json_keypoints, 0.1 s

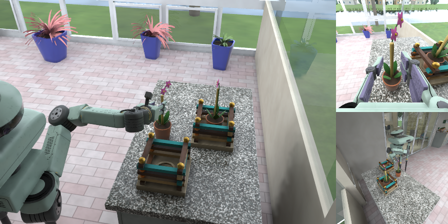R 549 472 231, 17 92 -34, 98 -18 0, 41. Base. Camera 761 -558 967, -13 80 -59, 99 16 0
{"arm": {"points": [528.4, 361.6, 272.2, 518.8, 478.0, 231.1, 578.7, 466.9, 231.0]}, "base": [0.0, 0.0, 0.000]}

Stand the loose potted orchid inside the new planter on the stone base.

{"arm": {"points": [529.5, 368.8, 269.2, 519.9, 485.2, 228.2, 579.8, 474.1, 228.0]}, "base": [-0.1, 0.1, 0.000]}
